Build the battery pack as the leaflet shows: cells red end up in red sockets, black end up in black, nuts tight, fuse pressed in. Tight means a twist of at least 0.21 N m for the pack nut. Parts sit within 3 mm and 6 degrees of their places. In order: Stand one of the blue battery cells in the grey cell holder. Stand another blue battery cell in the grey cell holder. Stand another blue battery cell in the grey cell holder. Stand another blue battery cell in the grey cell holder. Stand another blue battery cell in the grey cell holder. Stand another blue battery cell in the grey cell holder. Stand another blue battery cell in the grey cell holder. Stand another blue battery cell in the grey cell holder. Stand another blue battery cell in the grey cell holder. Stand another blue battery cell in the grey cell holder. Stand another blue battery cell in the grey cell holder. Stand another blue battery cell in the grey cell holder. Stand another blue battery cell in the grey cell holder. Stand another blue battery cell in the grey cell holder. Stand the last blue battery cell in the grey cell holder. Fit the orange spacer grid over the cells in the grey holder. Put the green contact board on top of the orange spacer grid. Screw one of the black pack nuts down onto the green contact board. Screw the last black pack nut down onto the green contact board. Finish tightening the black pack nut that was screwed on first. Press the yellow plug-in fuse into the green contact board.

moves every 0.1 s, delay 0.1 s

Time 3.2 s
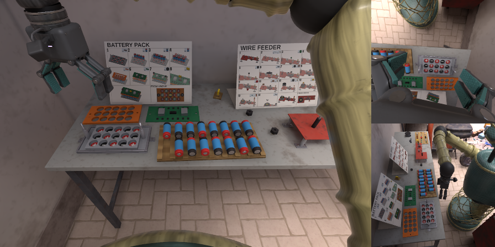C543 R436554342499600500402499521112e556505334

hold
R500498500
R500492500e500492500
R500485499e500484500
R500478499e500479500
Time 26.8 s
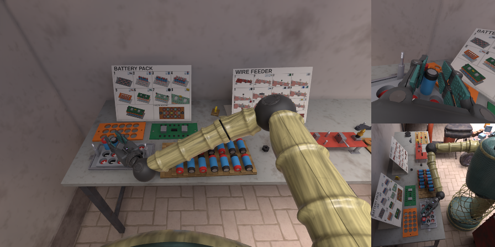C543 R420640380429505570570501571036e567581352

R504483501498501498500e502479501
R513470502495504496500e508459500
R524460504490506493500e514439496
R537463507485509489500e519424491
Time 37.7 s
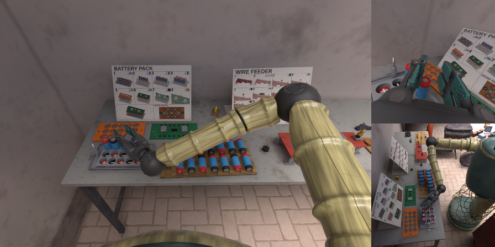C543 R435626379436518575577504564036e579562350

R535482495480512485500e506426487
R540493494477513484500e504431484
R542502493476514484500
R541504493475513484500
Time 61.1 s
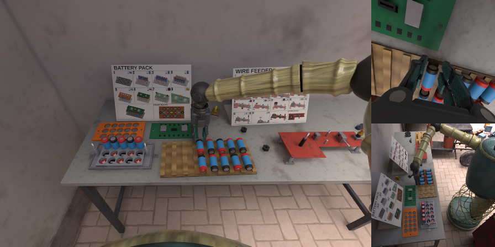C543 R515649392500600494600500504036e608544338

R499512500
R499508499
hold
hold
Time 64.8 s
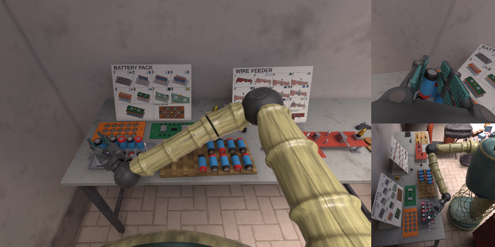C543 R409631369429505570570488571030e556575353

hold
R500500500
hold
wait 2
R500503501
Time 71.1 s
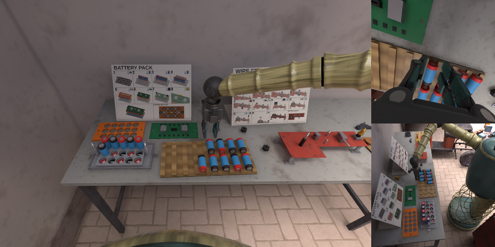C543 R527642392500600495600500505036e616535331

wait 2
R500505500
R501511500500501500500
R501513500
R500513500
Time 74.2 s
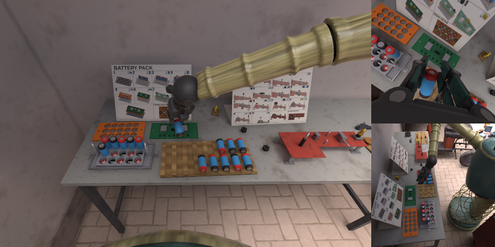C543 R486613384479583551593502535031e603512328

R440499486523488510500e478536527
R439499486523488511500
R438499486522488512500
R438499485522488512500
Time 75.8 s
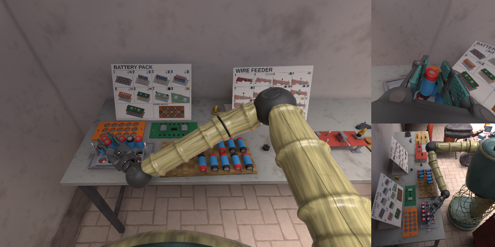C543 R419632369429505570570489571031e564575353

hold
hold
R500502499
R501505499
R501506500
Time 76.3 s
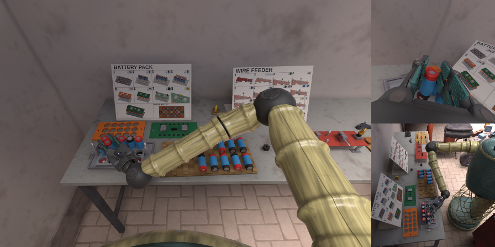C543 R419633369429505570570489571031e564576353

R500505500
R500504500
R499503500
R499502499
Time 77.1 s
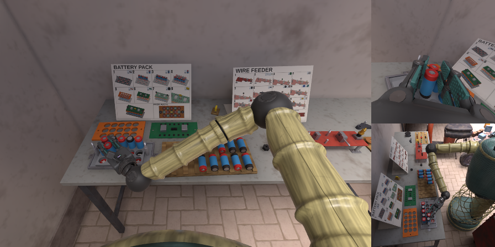C543 R418636368430506571570488570030e563579353

R499502499
R500502501496499503500
R502502503494500505500
R504502503494500507500
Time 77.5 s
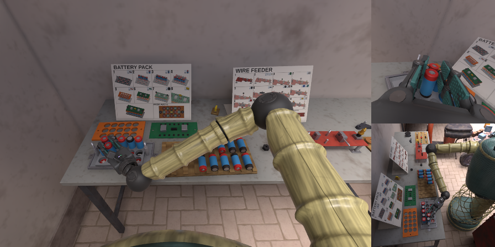C543 R419636369429506570570493571031e565581352

R504503503494500506500
R502504502
R501504501499500501500
R500503500
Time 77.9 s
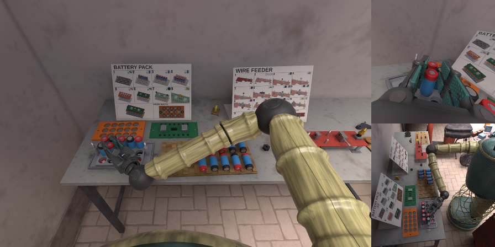C543 R420638370429506570570501571031e568585352

hold
hold
R500501500500500500510
R500501500500500500505
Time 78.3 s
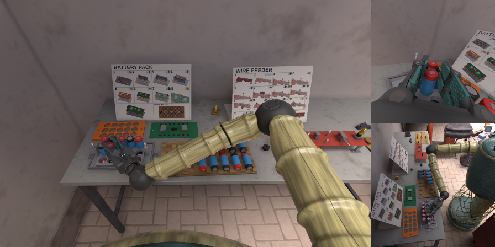C543 R420638370429506570570501571031e568585352

hold
hold
R500495500
R502488500499500499500e502485501
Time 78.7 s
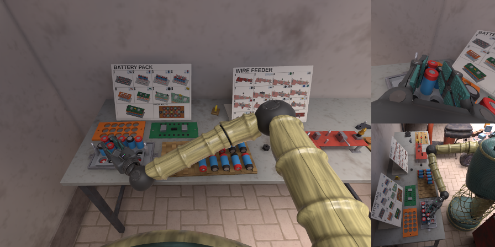C543 R420638370429506570570501571036e568585352

R510476500496502497500e506469501
R521463501492505495500
R536461501487508491500
R551470501482511487500e529426491
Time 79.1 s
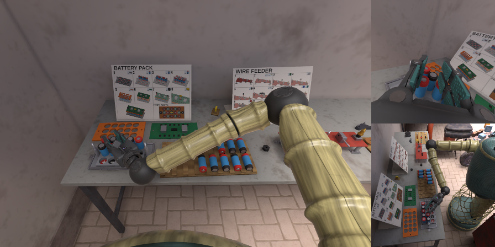C543 R429625370435519573575503566036e575567351

R560483501479513484500e531424486
R563495501477514483500e529432482
R563502501476514484500e526438479
R564504500475514484500e525442476
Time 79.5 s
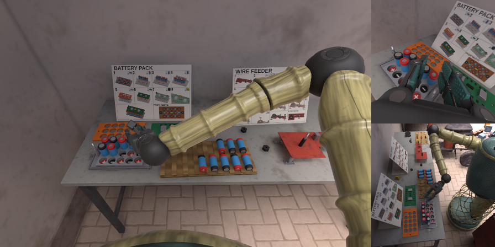C543 R456622370457556571587504549036e588539344

R564504500474514486500
R562503500472514488500
R561502500471513490500
R560500499470513491500e533484479
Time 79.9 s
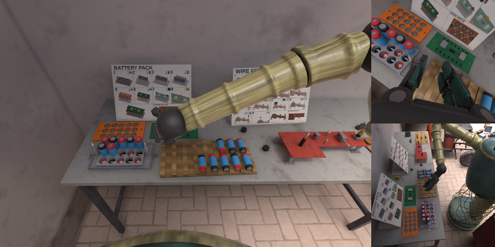C543 R483623370481585549595504530036e601521333

R559502499470513492500e536498483
R558505499470513493500e532509488
R553513499472512493500
R543523499477509494500
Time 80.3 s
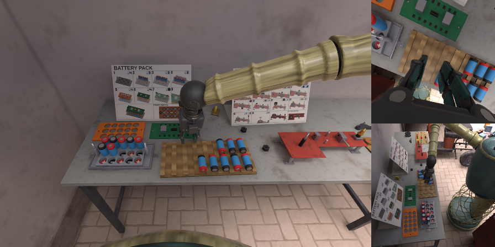C543 R507626369496599511599503511036e615524327

R530532499484506496500
R516536499491504497500
R507532499
R501521500
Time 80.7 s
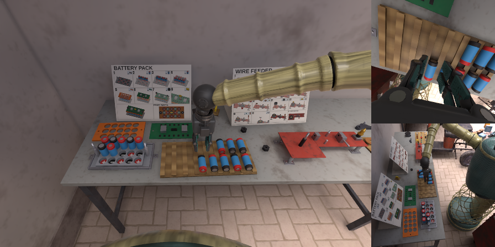C543 R516640369500600495600500504036e617533330

R500511500500500500500
hold
hold
hold
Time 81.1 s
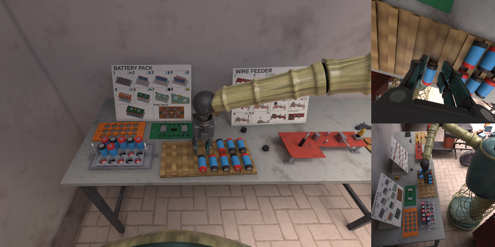C543 R516643369500600495600500504036e617535331

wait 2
R500506500
R500511500
R499513500
R500512500500501500500
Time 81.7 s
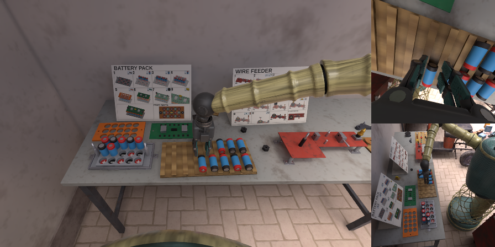C543 R516646369500600495600500504036e616537332

R500513500
R500515500
R499512500e499510503
R499508500
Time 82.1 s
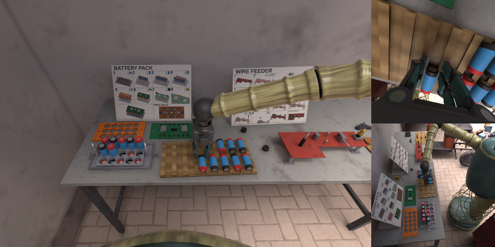C543 R516651369500600495600500503036e616539333

hold
hold
R500500499500500500484
hold
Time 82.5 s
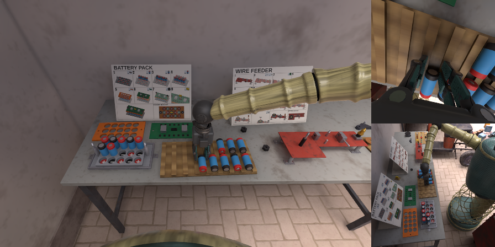C543 R516653369500600495600500503036e616541333

R500500500
hold
hold
hold
R499478500
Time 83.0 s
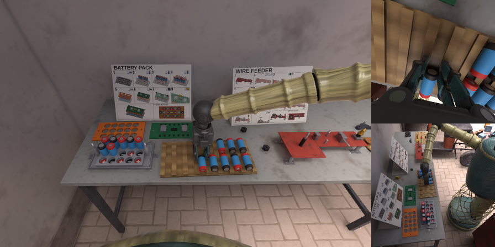C543 R516653369500600494600500503031e616541333

R499455500
R496438500502499500500
R490435500505497501500
R479440501511494503500e499466486
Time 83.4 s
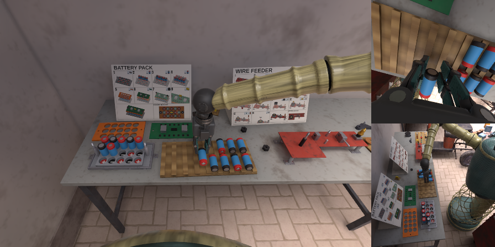C543 R515637369500600496600501504030e617531329

R467450501517491504500e493470490
R457466501522489505500e485474496
R450480501526487507500e479480502
R448491501527486508500e476488507
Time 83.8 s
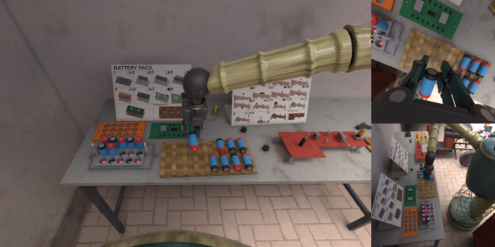C543 R499614370492597525598503519031e611516325

R448497500528486508500e475498512
R449500499527486509500e475509516
R448500499526486509500e477521521
R447499499526486510500
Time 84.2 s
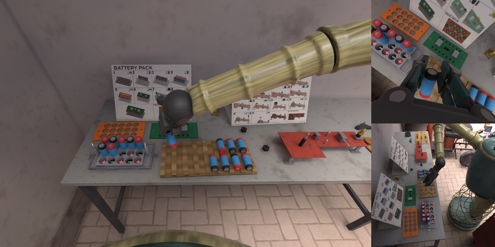C543 R480613370476581554593502538031e602516330

R445499499526486512500
R443499498526486513500
R441499498526486514500
R442503498525486514500
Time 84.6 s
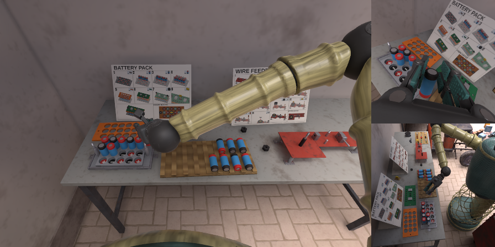C543 R453612369449546573581497558031e589539344

R445509498524487514500e474569521
R455520497520489512500e474568515
R468532497515491508500e479561509
R482537498509495505500
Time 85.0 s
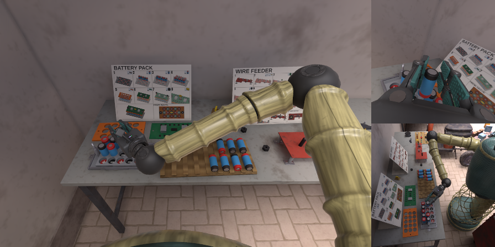C543 R431617369432512572571490569031e578565351

R494537499504498502500
R499529499
R500519499
R500510500
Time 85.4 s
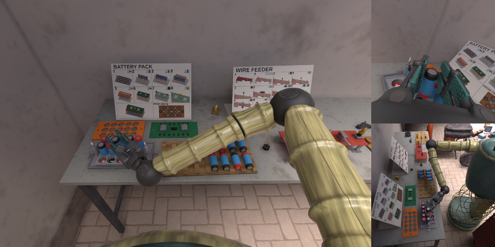C543 R428629368429505570570488571031e576576351

hold
hold
hold
hold
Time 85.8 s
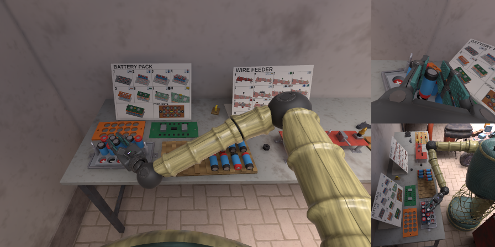C543 R428631369429506570570488571031e576578351

R501503501
R501506501
R501506501
R500505500
R500504500
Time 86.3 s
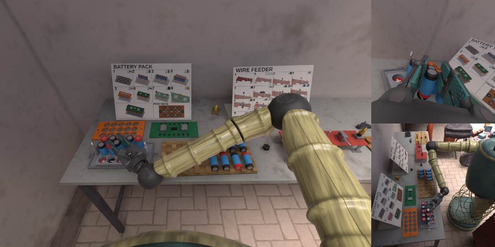C543 R429633369429506571570488571031e576580351

R499503499
R499502499
R498502498
R497501497
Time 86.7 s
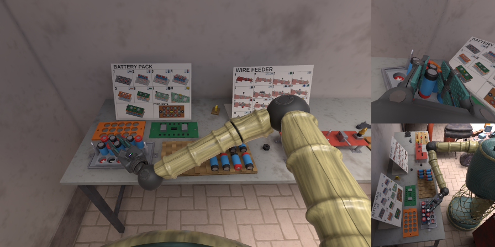C543 R428635369429506571570488571031e575581351

R497501497
R498501498
R499501499499500501500
R501502501497500503500
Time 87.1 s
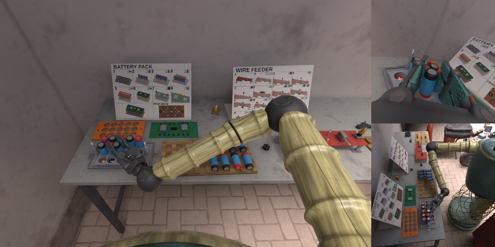C543 R428635368430505571570488570031e574582351

R503502503495499505500
R504502504494499506500
R504502504494500506500e510508497
R502504502
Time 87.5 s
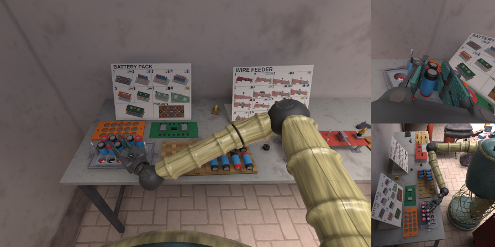C543 R429636369429506570570496571031e578585350

R501504501499500501500
hold
R500500500
hold
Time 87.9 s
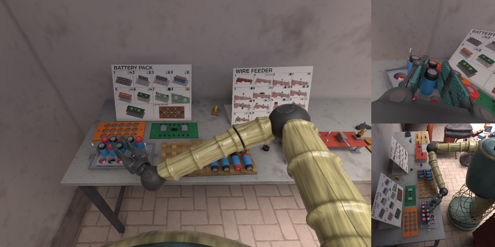C543 R430639370429506570570501571031e579588350

hold
R500501500500500500510
R500501500500500500505
hold
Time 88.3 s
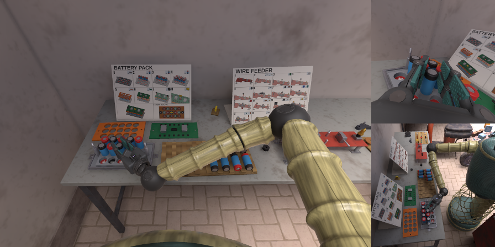C543 R430639370429506570570501571036e579588350

hold
R501495500
R502487500499500499500
R509476500497502497500
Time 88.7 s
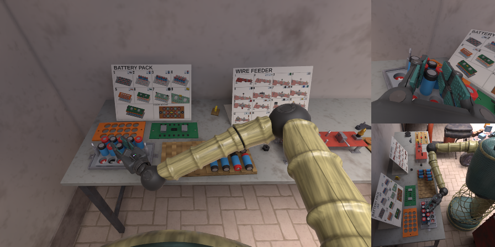C543 R430638370429506570570501571036e579588350

R521463501493505495500
R537460501487508491500
R551469501482511487500e529420490
R560483501479512485500e528419483
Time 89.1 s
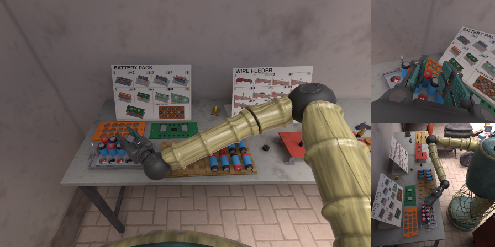C543 R442624370437523574576503565036e586570349

R563495501477513484500
R564502501476514484500
R565504501476514484500
R563504501475513485500
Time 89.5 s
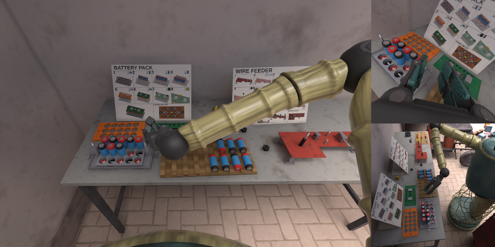C543 R473622370463563568589503545036e601533337

R561503501473513488500
R560501500472513490500e528471473
R560501500471512491500e532487477
R559502500471512492500e531494480
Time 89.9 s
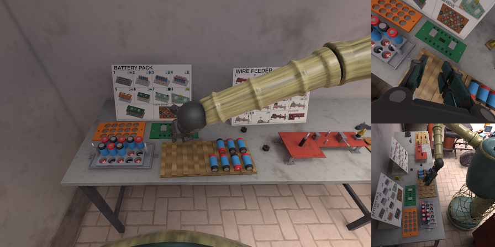C543 R499623370485590542596504527036e614520326

R559504499471513493500e528503484
R555510499472512493500e523513491
R547520499475510494500e516520499
R536530500481507495500e508522505
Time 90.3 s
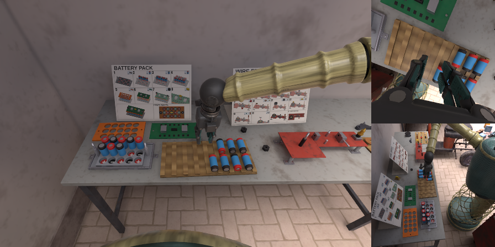C543 R522628369497600505599503510036e625524321

R521535500489504496500e501522509
R509533500
R503525500499501499500
R500514500
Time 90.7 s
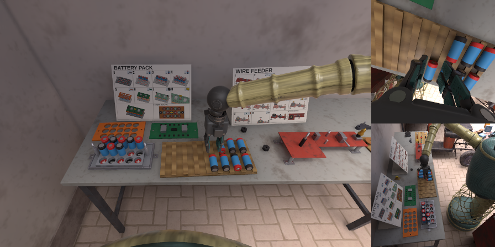C543 R528641369500600495600500506036e625532324

hold
hold
hold
hold
hold
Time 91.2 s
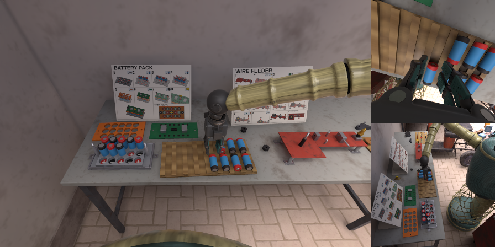C543 R528642369500600495600500506036e625533325

R500506500500501500500
R501511500
R501513500500501500500
R500512500
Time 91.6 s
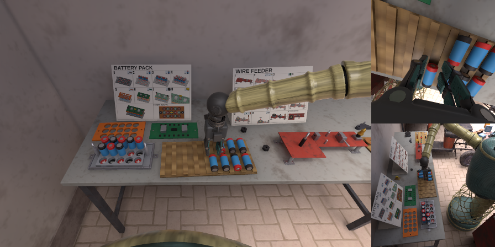C543 R528646369500600495600500504036e625534325

R499513500
R499515500
R500513500
R501508500
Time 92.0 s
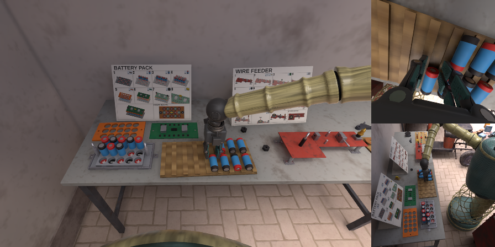C543 R528651369500600495600500504036e624537327

R500503500
hold
hold
R500500500500500500484
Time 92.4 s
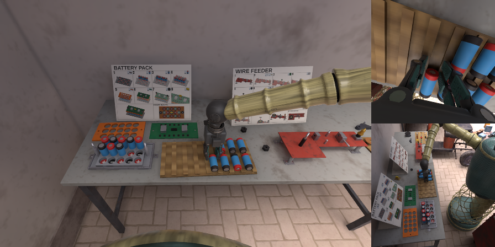C543 R528653370500600495600500504036e624538327

hold
hold
hold
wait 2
R499478500
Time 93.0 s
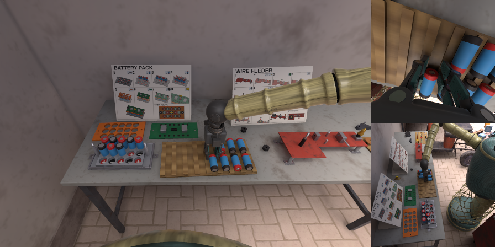C543 R528653370500600495600500504031e624538327

R499455500
R496438499502499500500e506469484
R489435499505498501500e504468483
R478440501511495503500
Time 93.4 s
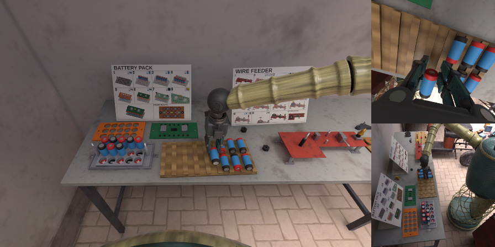C543 R528637370500600497600501505031e626530323

R466450501517491504500
R455466501522488505500
R449481500525487507500e482484503
R448492500527487508500e480494509
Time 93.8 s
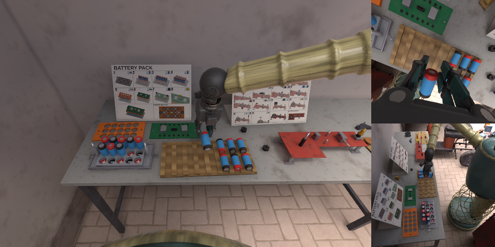C543 R511614370492597525598503520031e620514319

R448497500527486508500e480501514
R448499499526486508500e479512519
R446499499526486509500e481524524
R445499499526486511500e482537528
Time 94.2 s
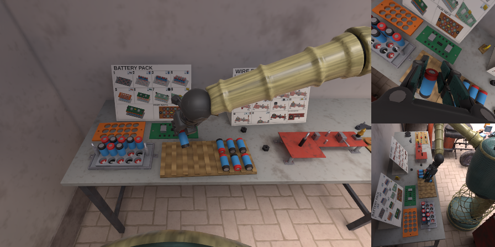C543 R492613370477581553593502538031e613515324

R444499499526486512500e482549531
R441499497526486513500e480562533
R439499497526486514500e477567531
R440503498525486514500
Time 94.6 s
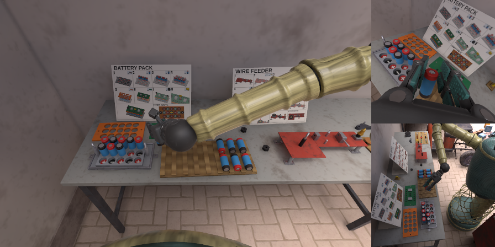C543 R467612370453551572583498556031e604534337

R442508498525487514500
R452519497521489512500
R465531497515491509500
R480536497509494505500e487553504
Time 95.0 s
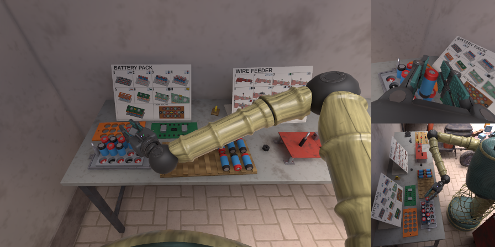C543 R441617369432512572572490569031e590570348

R493537498505498502500e493540501
R499531499e496525500
R500520500500500500500
R500510500
